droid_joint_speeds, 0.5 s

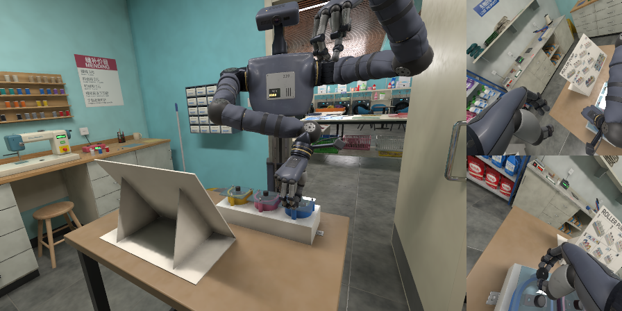R joints 67 2 -97 78 36 -95 119, 539 28 112, 0 0 -100, 80 -60 0, 18, tips 11 30 124, 24 63 123, 5 64 126, -10 42 56, -22 42 51. L joints 85 30 -47 89 80 -94 5, 570 102 502, 0 0 -100, -65 76 0, 25, tips 15 -27 124, 24 -67 125, 6 -66 125, -10 -40 66, -21 -39 59. Torso joints 870. Base. Camera 1137 -21 415, -95 -20 -25, -19 98 -7

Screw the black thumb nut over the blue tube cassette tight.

[-0.09, -0.25, 0.20, -0.46, 0.10, -0.34, 0.46, 0.97, 0.005, 0.001, 0.001, 0.000, 0.000, 0.000, -0.001, 0.002, -0.001, 0.000, 0.000, 0.000, 0.000, 0.000, 0.000, 0.00, 0.00, 0.00, 0.02, 0.00, 0.00, 0.02, 0.74, 0.000, 0.000, 0.000, 0.000, 0.000, 0.000, 0.000, 0.000, 0.000, 0.000, 0.000, 0.000, 0.000, 0.000, 0.000, 0.000, 0.000, 0.000, 0.000]
